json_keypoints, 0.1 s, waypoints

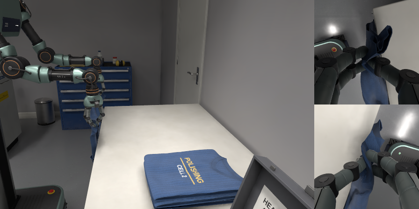R 512 -277 123, 1 0 -100, -94 -33 -1, 0, tips 0 -8 146, 12 6 148, -12 12 146. L 511 292 121, 1 0 -100, 95 -32 1, 0, tips 0 8 145, 12 -5 147, -12 -5 146. Base. Camera 590 -1355 559, 20 93 -31, 98 -21 2
{"right": {"points": [510.0, -277.0, 243.4, 521.2, -274.0, 123.5, 502.3, -280.6, 123.3], "thumb": [0.0, -8.1, 145.9], "index": [11.5, 6.3, 148.4], "middle": [-11.5, 11.7, 145.6]}, "left": {"points": [510.1, 292.2, 240.5, 520.7, 288.8, 120.6, 501.8, 295.3, 120.4], "thumb": [0.0, 8.4, 145.3], "index": [11.5, -5.2, 146.9], "middle": [-11.5, -4.8, 146.3]}, "base": [0.0, 0.0, 0.000]}

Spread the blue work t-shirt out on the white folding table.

{"right": {"points": [522.5, -283.6, 236.4, 532.4, -280.1, 116.5, 513.5, -286.6, 116.4], "thumb": [0.0, 20.6, 127.7], "index": [11.5, -21.1, 133.5], "middle": [-11.5, -7.1, 136.9]}, "left": {"points": [521.8, 285.6, 237.0, 531.8, 282.7, 117.0, 512.9, 289.2, 117.0], "thumb": [0.0, -19.8, 127.7], "index": [11.5, 18.1, 134.0], "middle": [-11.5, 16.6, 134.3]}, "base": [66.6, -5.3, 0.002]}
